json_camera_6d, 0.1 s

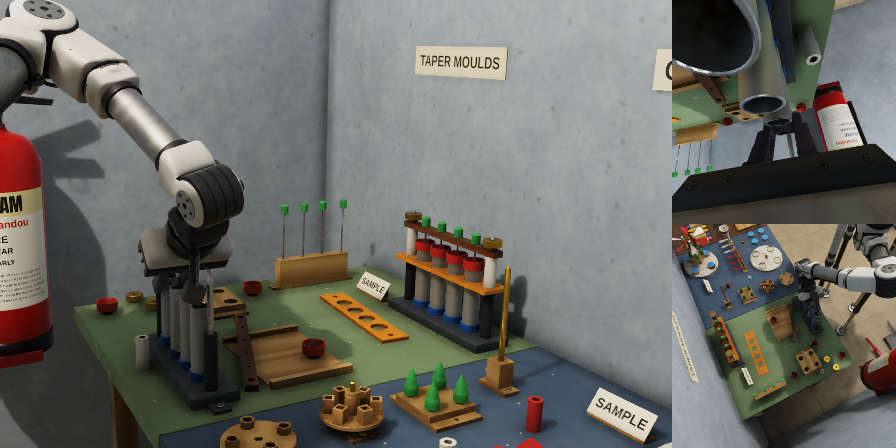R -235 83 1049, -38 52 77, -87 9 -49, 25. Base. Camera 1237, 3 -97 -23
{"arm": {"position": [-0.235, 0.083, 1.049], "rotation": [0.324, 0.851, -0.413, -0.866, 0.092, -0.491], "gripper": 0.025}, "base": [0.000, 0.000, 0.000]}

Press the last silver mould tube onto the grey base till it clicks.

{"arm": {"position": [-0.234, 0.091, 1.051], "rotation": [0.324, 0.851, -0.413, -0.866, 0.092, -0.491], "gripper": 0.000}, "base": [0.000, 0.000, 0.000]}
